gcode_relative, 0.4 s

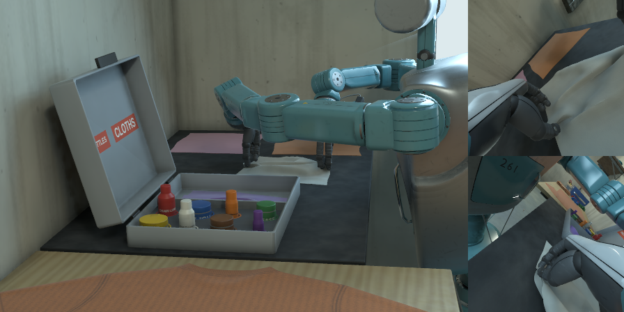R 421 -131 24, 0 0 -100, -13 99 0, 0, tips 17 44 122, 22 55 124, 4 54 123. L 631 -121 24, 0 0 -100, -13 99 0, 40, tips 15 -20 124, 21 -74 125, 4 -74 125. Base. Camera -146 1637 540, 41 -88 -25, -91 -42 -3

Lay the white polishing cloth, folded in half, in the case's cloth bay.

T2 G91 G1 X0.1 Y-0.2 Z-6.4 A0.0 B0.0 C0.0 S39.6
